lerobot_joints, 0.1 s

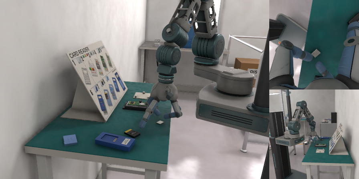R joints 26 -104 23 130 0 25 88, 273 228 12, 1 4 -100, 99 -16 1, 19, tips 0 -19 128, 124 0 138, 0 19 128, -124 0 138. Torso joints 574. Base. Camera -95 1029 429, 50 -81 -32, -84 -54 3
{"j1.pos": 26.0, "j2.pos": -104.4, "j3.pos": 23.1, "j4.pos": 130.1, "j5.pos": 0.3, "j6.pos": 24.6, "j7.pos": 87.7, "grip.pos": 12, "thumb_x.pos": 0.0, "thumb_y.pos": -18.9, "thumb_z.pos": 127.7, "index_x.pos": 123.9, "index_y.pos": 0.0, "index_z.pos": 137.8, "middle_x.pos": 0.0, "middle_y.pos": 18.9, "middle_z.pos": 127.9, "ring_x.pos": -123.8, "ring_y.pos": 0.0, "ring_z.pos": 138.3, "t1.pos": 574.0, "forward.pos": 0.0, "left.pos": 0.0, "turn_left.pos": 0.0}

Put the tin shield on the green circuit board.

{"j1.pos": 29.7, "j2.pos": -107.1, "j3.pos": 27.3, "j4.pos": 127.3, "j5.pos": -0.3, "j6.pos": 23.1, "j7.pos": 87.1, "grip.pos": 12, "thumb_x.pos": 0.0, "thumb_y.pos": -19.2, "thumb_z.pos": 127.8, "index_x.pos": 123.4, "index_y.pos": 0.0, "index_z.pos": 138.2, "middle_x.pos": 0.0, "middle_y.pos": 18.3, "middle_z.pos": 127.5, "ring_x.pos": -123.9, "ring_y.pos": 0.0, "ring_z.pos": 138.0, "t1.pos": 575.3, "forward.pos": 0.1, "left.pos": 0.0, "turn_left.pos": 0.0}
